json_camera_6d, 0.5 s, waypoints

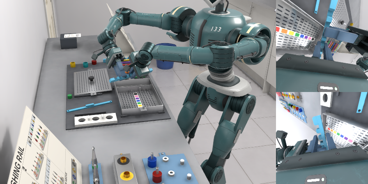R -73 -73 1514, 39 88 -26, -33 40 86, 29. L -26 -81 1528, -32 41 85, -39 -88 27, 11. Base. Camera 785, -1 -89 -46
{"right": {"position": [-0.073, -0.073, 1.514], "rotation": [-0.860, 0.247, -0.447, -0.331, 0.397, 0.856], "gripper": 0.029}, "left": {"position": [-0.026, -0.081, 1.528], "rotation": [-0.864, 0.242, -0.442, -0.386, -0.881, 0.272], "gripper": 0.011}, "base": [0.000, 0.000, 0.000]}

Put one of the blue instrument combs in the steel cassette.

{"right": {"position": [-0.079, -0.088, 1.517], "rotation": [-0.861, 0.247, -0.445, -0.329, 0.397, 0.857], "gripper": 0.033}, "left": {"position": [-0.026, -0.081, 1.528], "rotation": [-0.861, 0.242, -0.448, -0.385, -0.885, 0.261], "gripper": 0.006}, "base": [0.000, 0.000, 0.000]}
